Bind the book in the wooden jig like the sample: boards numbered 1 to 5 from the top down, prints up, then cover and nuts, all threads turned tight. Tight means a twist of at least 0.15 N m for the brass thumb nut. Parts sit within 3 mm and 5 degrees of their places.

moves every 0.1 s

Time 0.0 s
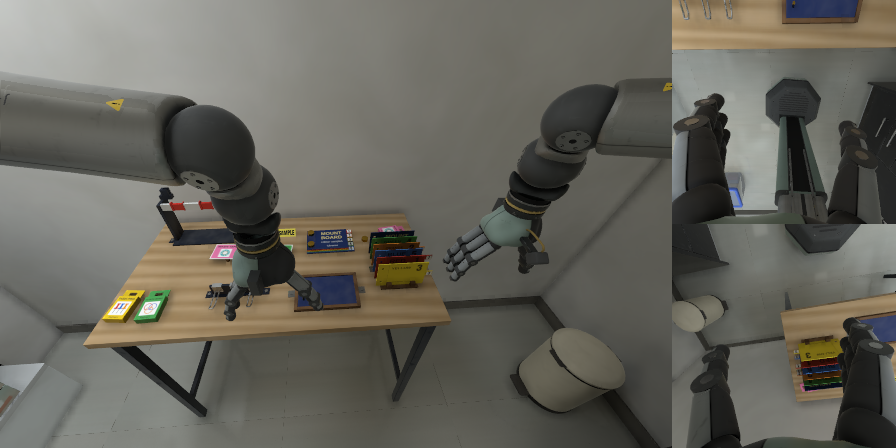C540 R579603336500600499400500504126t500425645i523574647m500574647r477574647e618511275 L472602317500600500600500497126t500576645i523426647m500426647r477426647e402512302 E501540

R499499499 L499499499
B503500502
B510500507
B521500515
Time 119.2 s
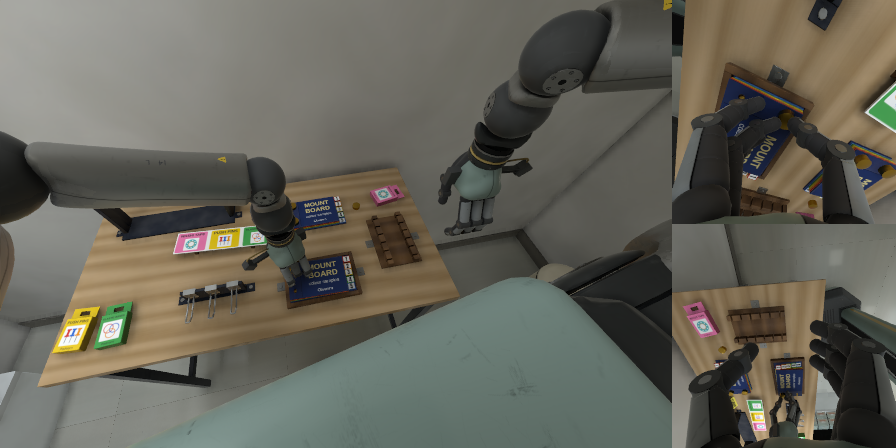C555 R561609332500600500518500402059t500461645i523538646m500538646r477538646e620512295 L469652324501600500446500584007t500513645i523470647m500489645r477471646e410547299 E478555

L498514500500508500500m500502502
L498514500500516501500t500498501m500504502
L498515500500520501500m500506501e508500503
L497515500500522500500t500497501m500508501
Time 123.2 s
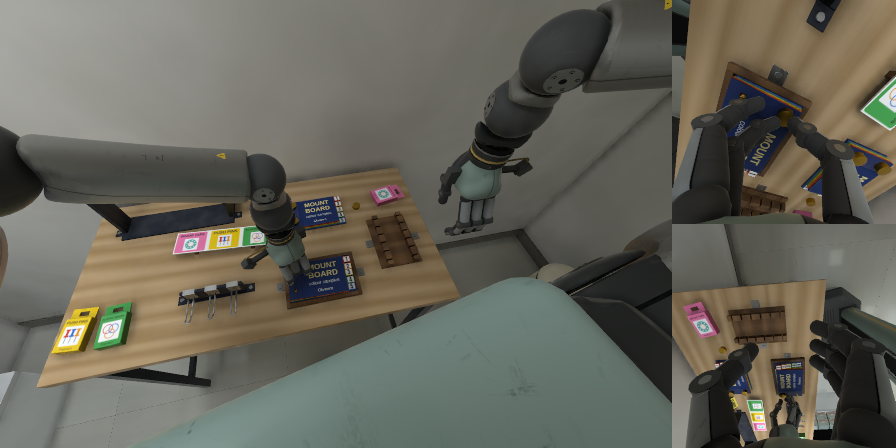C555 R561609332500600500518500402059t500461645i523538646m500538646r477538646e620512294 L469651323500600500445500583007t500513645i523470647m500489647r477471646e411544298 E478555

L499511499
L499511499
L499512498500502500500t500501500m500502500
L499513498500509500500t500502500m500504501
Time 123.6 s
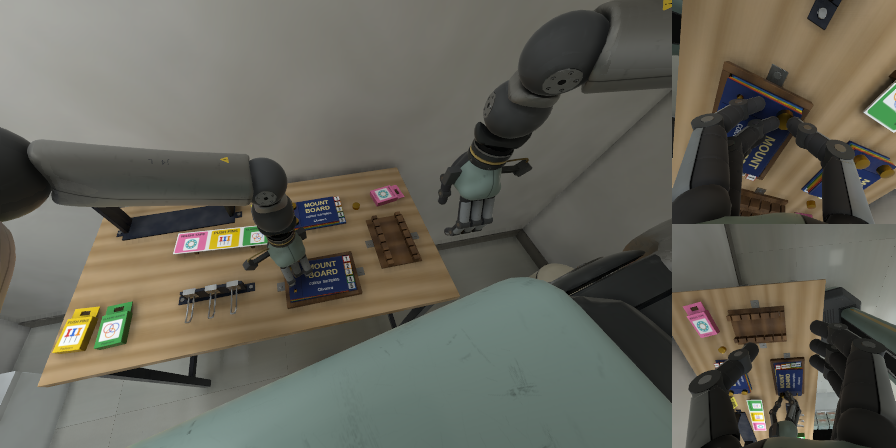C555 R561609332500600500518500402059t500461645i523538646m500538646r477538646e620512295 L469653324500600501446499584008t500513644i523470647m500487646r477471646e411546299 E478555

L499513499499516500500t500502501m500505502
L499513499499520501500t500502502m500507501e508500503
L498513500500522501500t500501503m500508501e508499503
L498514500500521500500t500500503e506501502
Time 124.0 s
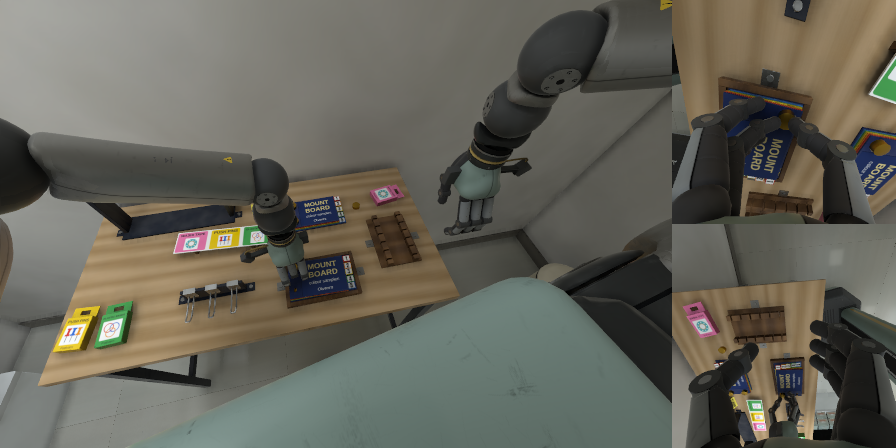C555 R561609333500600500518500402059t500461645i523538646m500538646r477538646e619512296 L469653324499600500470499595008t500514645i523470647m500489646r477471646e413543300 E478555

L498514500500518500500e505503502
L498514500500511500500
L498515500499505500500
hold
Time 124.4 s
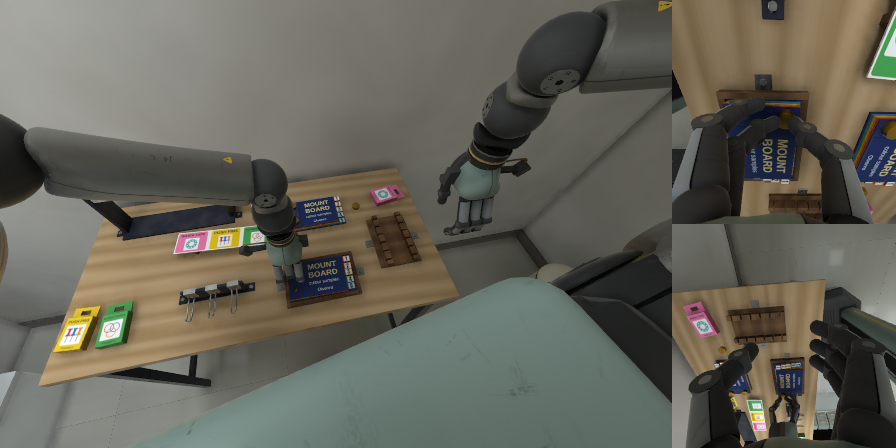C555 R561609333500600500518500402059t500461645i523538646m500538646r477538646e619512296 L469653324500600500487499599007t500513646i523470647m500488647r477471646e413541300 E478555

hold
L499507499
L499499498
L499495498t500500498m500500498
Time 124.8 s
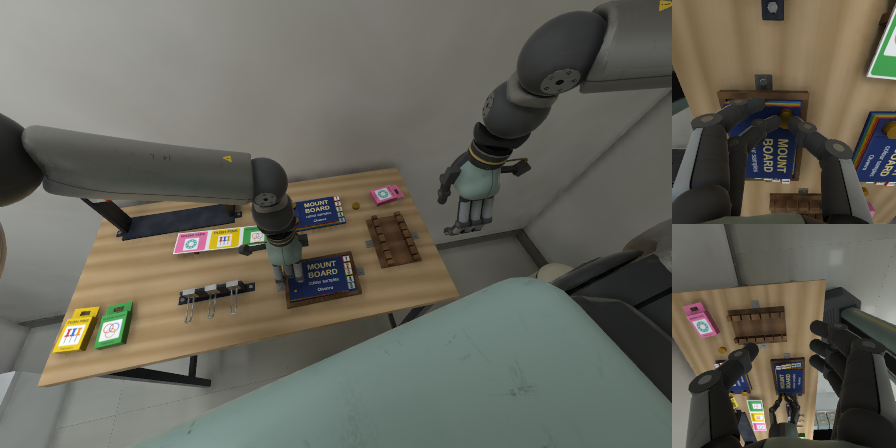C555 R561609332500600500518500402059t500461645i523538646m500538646r477538646e620512295 L469652323499600500487500599006t500513647i523470647m500489649r477471646e413541299 E478555

L499493499500498500500t500499496m500495498
L500493499501487500500m500492499
L500496498501476500500t500500499m500497499
L500499498500472500500t500501501m500502500
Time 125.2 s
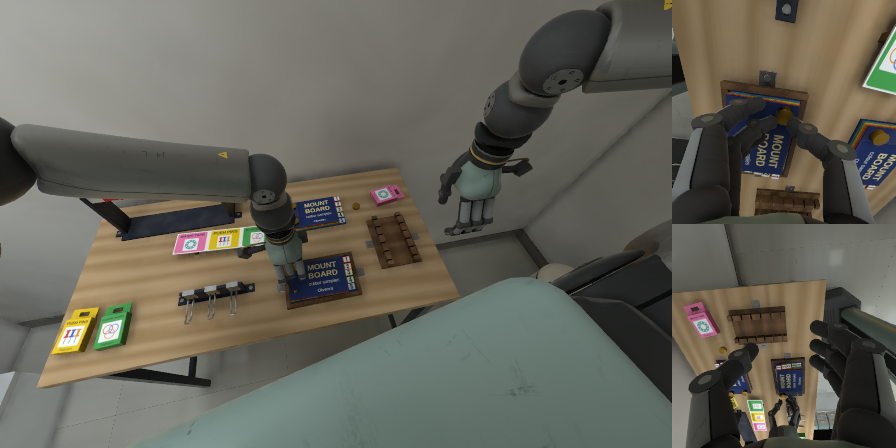C555 R561609332500600500518500402059t500461645i523538646m500538646r477538646e620512294 L469650323499600500468500595011t500512643i523470647m500484647r477471646e412541298 E478555

L500500498500473500500m500504500
L500500499500483500500m500503500
hold
hold
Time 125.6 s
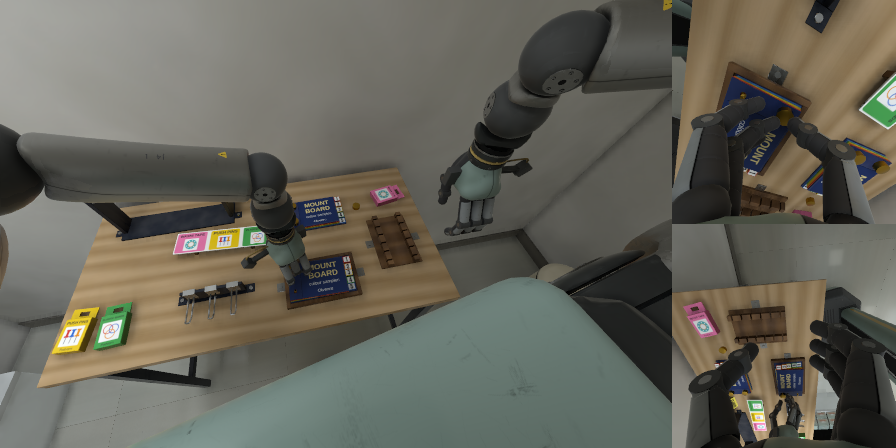C555 R561609332500600500518500402059t500461645i523538646m500538646r477538646e620512294 L469650323499600500445500583008t500513644i523470647m500488647r477471646e411544298 E478555

L500502499501500499500
L499505499
L499509499
L499511499
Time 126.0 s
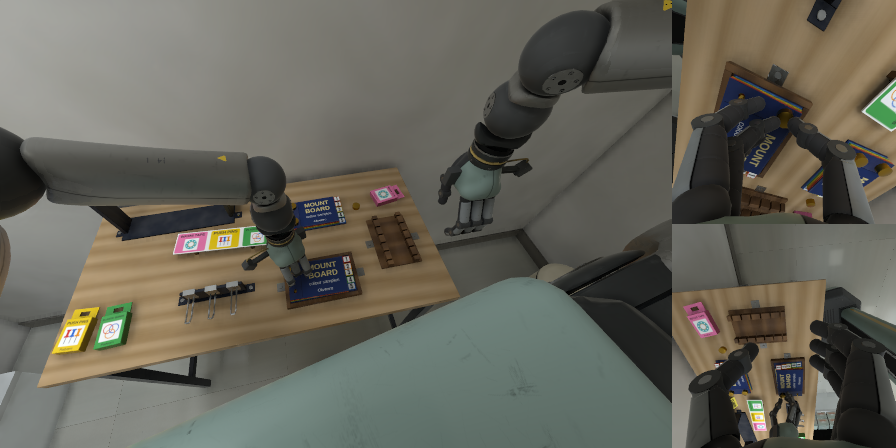C555 R561609332500600500518500402059t500461645i523538646m500538646r477538646e620512294 L469652323500600500445500583008t500513644i523470647m500488646r477471646e411545298 E478555

L499511500
L499513500500502500500t500499501
L499513501500509500500t500498501
L498514501500516500500e506500502
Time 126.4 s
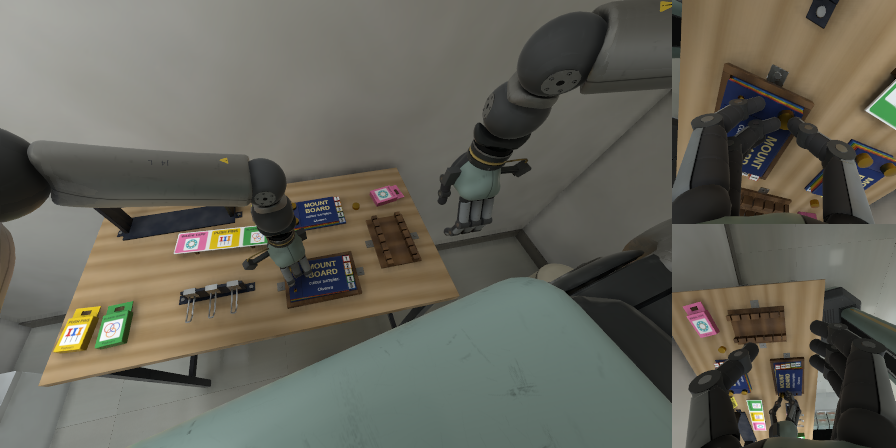C555 R561609333500600500518500402059t500461645i523538646m500538646r477538646e620512296 L469653324501600501450500586007t500513645i523470647m500488644r477471646e411546299 E478555

L498514500500520500500t500498502e506500502
L499514499500522501500t500500502
L499514499500521501500t500501502
L499514499500518500500
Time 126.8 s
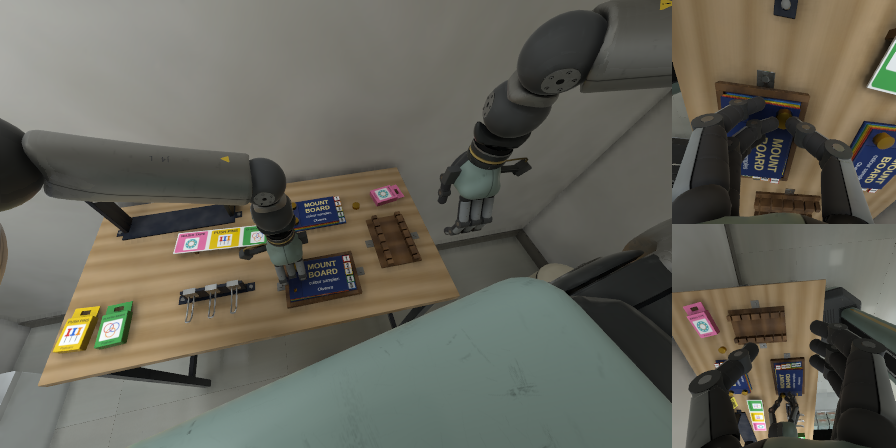C555 R561609333500600500518500402059t500461645i523538646m500538646r477538646e620512296 L469653325500600501477499597007t500510644i523470647m500485646r477471646e413542299 E478555

L499514498499511500500t500504501
L500514497499505500500t500507501
Lt500509501
L499513498t500510502
